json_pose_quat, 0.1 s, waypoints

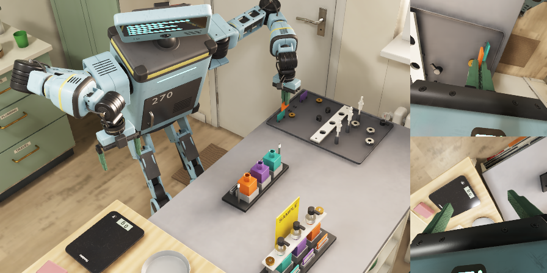R 403 -362 324, 0 0 -100, 0 100 0, 110. L 263 460 111, 0 0 -100, -96 -28 0, 4. Base. Camera 1574 -738 1362, -67 40 -63, 55 83 -6
{"right": {"position": [0.403, -0.362, 0.324], "rotation": [0.001, 0.000, 1.000, -0.001], "gripper": 0.110}, "left": {"position": [0.263, 0.460, 0.111], "rotation": [0.001, -0.799, 0.601, 0.001], "gripper": 0.004}, "base": [0.000, 0.000, 0.000]}

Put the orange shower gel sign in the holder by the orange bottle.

{"right": {"rotation": [0.000, 0.000, 1.000, 0.000]}, "left": {"position": [0.289, 0.412, 0.110], "rotation": [0.001, -0.795, 0.607, -0.003], "gripper": 0.000}, "base": [0.000, 0.000, 0.001]}
